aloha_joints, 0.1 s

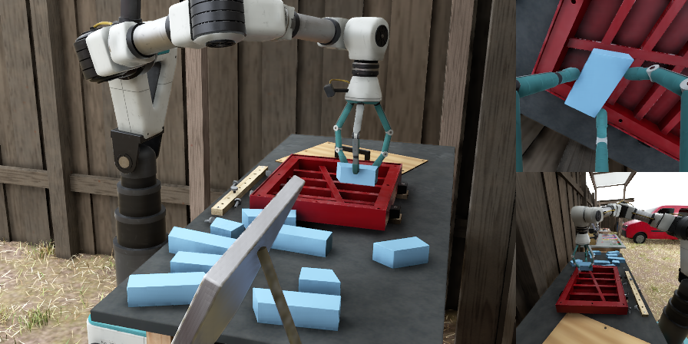R joints 112 24 -106 94 103 -85 -25, 630 -75 118, 0 -9 -100, -4 100 -9, 63, tips 0 -38 200, 33 19 199, -33 19 199. Torso joints 290. Base. Camera 883 -1421 521, -33 90 -30, 94 35 0
[1.962, 0.420, -1.851, 1.643, 1.801, -1.488, -0.445, 0.36, 0.000, -0.038, 0.200, 0.033, 0.019, 0.199, -0.033, 0.019, 0.199, 0.290, 0.000, 0.000, 0.000]

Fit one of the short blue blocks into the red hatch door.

[1.940, 0.389, -1.852, 1.632, 1.786, -1.468, -0.422, 0.35, 0.000, -0.035, 0.199, 0.034, 0.017, 0.199, -0.034, 0.017, 0.199, 0.290, 0.000, 0.000, 0.000]
